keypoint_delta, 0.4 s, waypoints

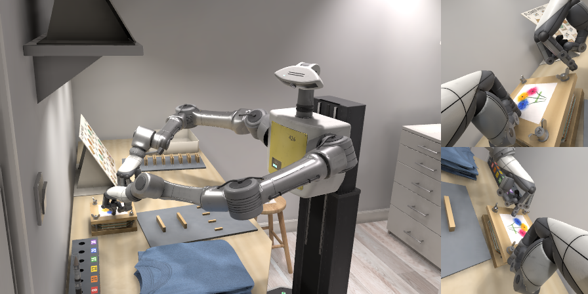R -335 693 1574, 0 100 0, -49 0 -87, 0, tips 23 48 87, 19 51 134, 7 47 80, -11 43 71. L -365 702 1421, -28 93 23, 86 35 -37, 0, tips 22 -47 87, 18 -53 135, 7 -47 81, -11 -44 71. Base. Camera 772, 1 30 95, 100 -2 0

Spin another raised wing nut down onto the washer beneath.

R509502459501499500502499500t500500500i500501501m500500500r501500500 L495519502506502497505503497t500500500i498487502m500500500r500501501 B500500500
